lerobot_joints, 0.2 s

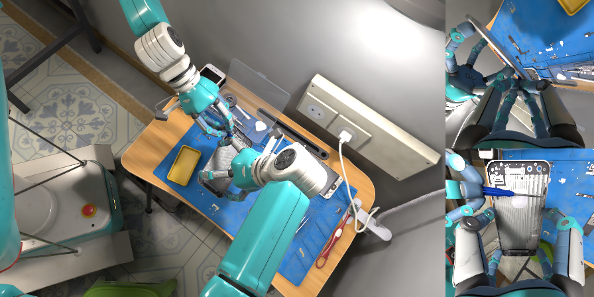R joints 105 52 -72 71 125 -90 134, 571 -143 129, -39 41 -82, -13 -91 -40, 96, tips 0 -55 124, 53 0 124, 0 54 123, -56 0 124. L joints 114 43 -81 102 -117 44 -127, 592 -64 160, 43 -59 -68, -52 45 -72, 4, tips 0 9 122, 9 0 123, 0 -8 123, -10 0 124. Torso joints 43. Base. Camera 474 -329 785, 15 33 -93, 95 -30 5
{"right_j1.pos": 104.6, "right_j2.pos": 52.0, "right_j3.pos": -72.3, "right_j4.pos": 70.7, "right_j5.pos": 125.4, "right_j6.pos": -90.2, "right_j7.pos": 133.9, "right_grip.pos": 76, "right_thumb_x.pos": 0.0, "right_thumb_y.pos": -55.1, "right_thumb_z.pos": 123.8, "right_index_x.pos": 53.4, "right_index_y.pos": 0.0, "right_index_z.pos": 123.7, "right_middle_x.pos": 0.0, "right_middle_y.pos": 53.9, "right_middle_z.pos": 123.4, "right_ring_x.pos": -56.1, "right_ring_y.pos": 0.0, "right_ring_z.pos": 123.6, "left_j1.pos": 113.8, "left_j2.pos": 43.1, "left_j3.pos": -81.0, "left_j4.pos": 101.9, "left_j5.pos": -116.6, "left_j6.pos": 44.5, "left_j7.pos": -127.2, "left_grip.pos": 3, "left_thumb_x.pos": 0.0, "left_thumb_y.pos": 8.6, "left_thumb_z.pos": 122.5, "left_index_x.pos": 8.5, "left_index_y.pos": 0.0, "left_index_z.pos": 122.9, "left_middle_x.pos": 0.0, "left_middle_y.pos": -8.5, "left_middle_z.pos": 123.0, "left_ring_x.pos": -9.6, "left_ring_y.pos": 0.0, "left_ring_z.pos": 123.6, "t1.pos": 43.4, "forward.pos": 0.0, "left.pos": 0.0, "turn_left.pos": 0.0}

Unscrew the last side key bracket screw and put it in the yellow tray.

{"right_j1.pos": 104.6, "right_j2.pos": 52.0, "right_j3.pos": -72.3, "right_j4.pos": 70.7, "right_j5.pos": 125.4, "right_j6.pos": -90.2, "right_j7.pos": 133.8, "right_grip.pos": 64, "right_thumb_x.pos": 0.0, "right_thumb_y.pos": -39.3, "right_thumb_z.pos": 123.6, "right_index_x.pos": 26.4, "right_index_y.pos": 0.0, "right_index_z.pos": 120.6, "right_middle_x.pos": 0.0, "right_middle_y.pos": 24.9, "right_middle_z.pos": 120.4, "right_ring_x.pos": -27.2, "right_ring_y.pos": 0.0, "right_ring_z.pos": 121.6, "left_j1.pos": 113.2, "left_j2.pos": 42.7, "left_j3.pos": -80.4, "left_j4.pos": 101.7, "left_j5.pos": -116.7, "left_j6.pos": 44.8, "left_j7.pos": -124.9, "left_grip.pos": 0, "left_thumb_x.pos": 0.0, "left_thumb_y.pos": 1.4, "left_thumb_z.pos": 118.4, "left_index_x.pos": -3.7, "left_index_y.pos": 3.0, "left_index_z.pos": 115.8, "left_middle_x.pos": 0.0, "left_middle_y.pos": 2.7, "left_middle_z.pos": 116.8, "left_ring_x.pos": 4.3, "left_ring_y.pos": 3.0, "left_ring_z.pos": 115.5, "t1.pos": 43.4, "forward.pos": 0.0, "left.pos": 0.0, "turn_left.pos": 0.0}
